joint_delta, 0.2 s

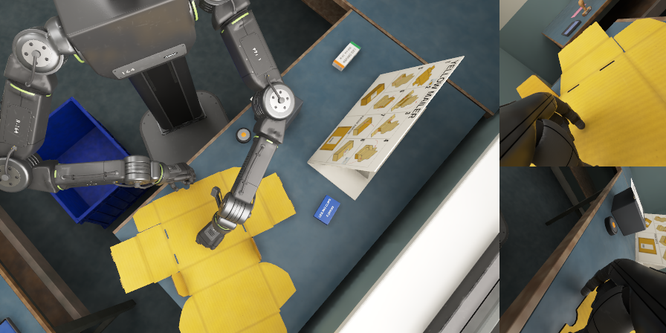R joints 45 47 -77 121 55 -51 -40, 386 -59 17, 37 -1 -93, -22 97 -10, 33, tips 12 8 105, 12 71 106, 5 36 62, -8 34 56, -18 33 50. L joints 62 12 -79 63 83 -48 -32, 567 -49 15, 0 0 -100, -29 96 0, 34, tips 14 -7 105, 13 -70 105, 5 -37 63, -8 -34 55, -18 -33 50. Torso joints 725. Base. Camera 674 27 1045, -24 11 -96, 41 91 1

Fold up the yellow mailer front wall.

R475489517517408470611501t500500500i500500500m500500499r500500499l500500500 L496498498493499503496485t501494499i500506500m500500500r499500500l500500500 B500500500
